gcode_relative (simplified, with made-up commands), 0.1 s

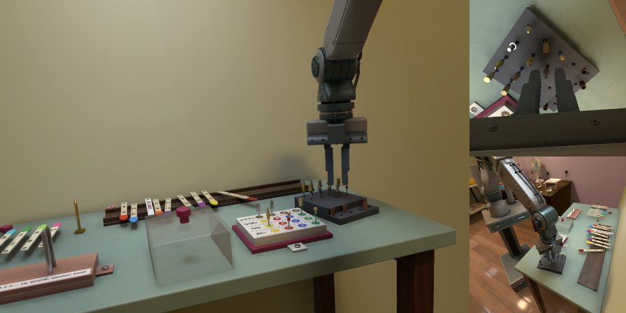R 666 83 65, 0 0 -100, -14 -99 0, 16. Camera -25 176 232, 97 16 -16, 15 -99 -8

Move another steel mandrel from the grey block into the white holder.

G91 G1 X0.1 Y0.0 Z-3.9
